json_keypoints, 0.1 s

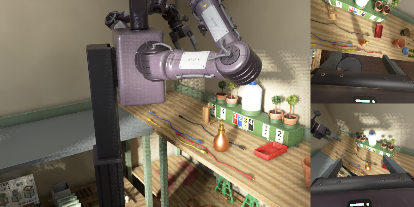R 365 -23 622, 43 75 -50, 83 -55 -11, 110. L 341 312 513, 41 -12 -90, 41 -86 31, 110. Base. Camera -113 -1197 758, 17 93 -32, 98 -19 -4
{"right": {"points": [313.6, -112.8, 681.7, 311.5, 12.9, 628.6, 419.4, -58.3, 614.9]}, "left": {"points": [290.8, 327.3, 620.9, 367.0, 256.5, 532.6, 314.1, 368.4, 492.9]}, "base": [0.0, 0.0, 0.000]}

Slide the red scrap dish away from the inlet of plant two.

{"right": {"points": [312.7, -113.8, 681.8, 310.7, 12.0, 629.0, 418.6, -59.1, 615.3]}, "left": {"points": [289.6, 326.3, 621.5, 366.1, 255.7, 533.2, 313.3, 367.7, 493.6]}, "base": [30.8, 26.0, -0.095]}
